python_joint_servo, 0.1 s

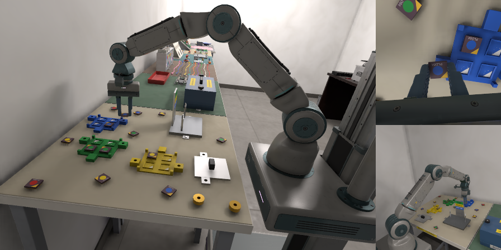R joints 15 44 6 72 -5 64 -113, 668 -123 50, 0 0 -100, 97 25 0, 27. Torso joints 456. Camera 402 645 393, 2 -90 -43, -99 -7 10
arm.servo_j([0.265, 0.768, 0.111, 1.265, -0.082, 1.116, -1.972])
arm.gripper.move(0.027)
torso.move(0.456)

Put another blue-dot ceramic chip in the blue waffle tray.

arm.servo_j([0.227, 0.900, 0.062, 1.034, -0.048, 1.211, -1.773])
arm.gripper.move(0.022)
